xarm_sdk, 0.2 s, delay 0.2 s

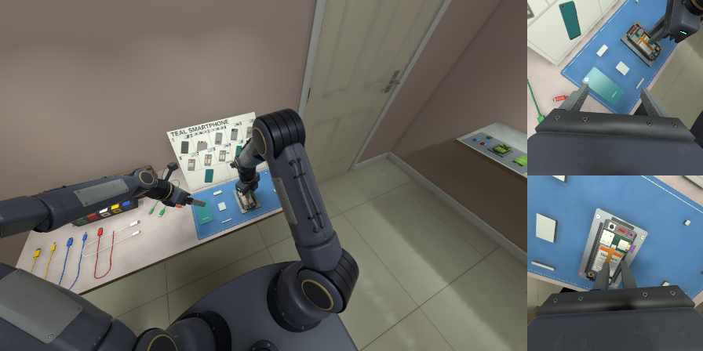R 500 -159 38, 0 0 -100, 48 -88 0, 20. L 507 72 133, 12 -48 -87, -82 -55 20, 96. Base. Head -24 50. Camera 44 -31 736, 59 -26 -77, -40 -92 0
right.set_servo_cartesian([500.3, -158.7, 37.8, -179.9, 0.2, 28.5])
right.set_gripper_position(154)
left.set_servo_cartesian([506.9, 72.0, 133.4, 167.3, -27.2, -50.3])
left.set_gripper_position(742)
base.move(0.0, 0.0, 0.0)
head.move(-23.8, 49.8)

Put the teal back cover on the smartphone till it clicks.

right.set_servo_cartesian([519.3, -185.0, 36.8, -180.0, 0.1, 69.8])
left.set_servo_cartesian([461.2, 173.4, 159.6, 166.0, -19.9, -36.2])
